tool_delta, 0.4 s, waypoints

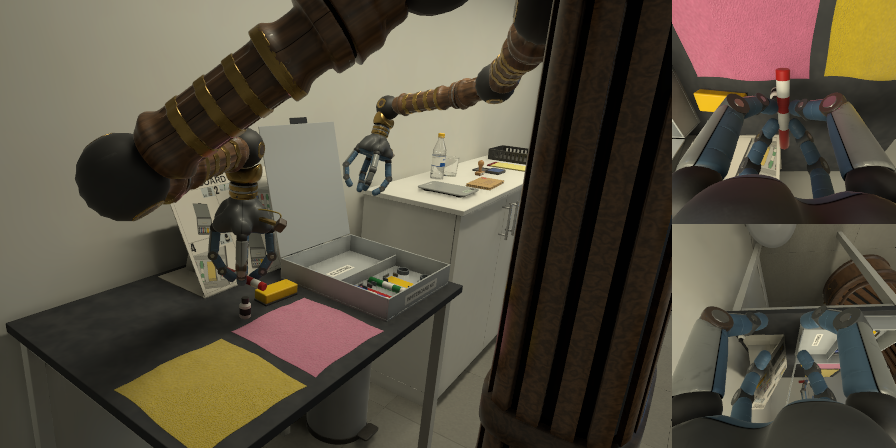R 112 376 1651, -26 91 -32, 14 -29 -95, 69, tips 0 -44 179, 45 0 179, 0 44 179, -44 0 178. L -183 447 1023, -2 100 2, 14 2 -99, 24, tips 0 22 177, 23 0 177, 1 -21 177, -21 1 177. Base. Camera 560, 2 30 95, 100 -6 0

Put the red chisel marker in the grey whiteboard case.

R500500500t500500500i500500500m500500500r500500500 L597468499498502498485t500496498i494505497m495508496r507495496 B500500500
